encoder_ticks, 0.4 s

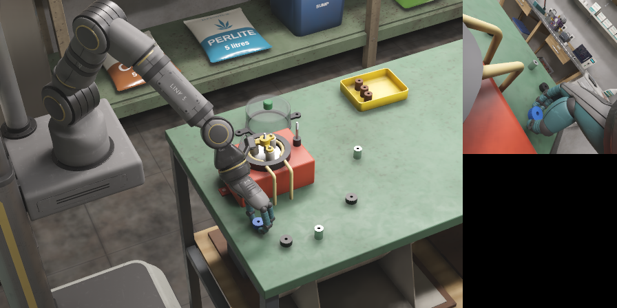R joints 60 24 6 109 -52 19 66, 323 -418 12, 0 -1 -100, 25 -97 1, 20, tips 13 21 104, 21 54 106, 6 54 106. Torso joints 498. Base. Camera -146 -1448 1173, 28 70 -65, 91 -41 -5
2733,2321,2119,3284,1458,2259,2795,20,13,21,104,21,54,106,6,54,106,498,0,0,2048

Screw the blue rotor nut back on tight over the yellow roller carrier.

2734,2322,2120,3283,1460,2260,2794,4,13,30,102,19,50,104,5,50,104,498,0,0,2048
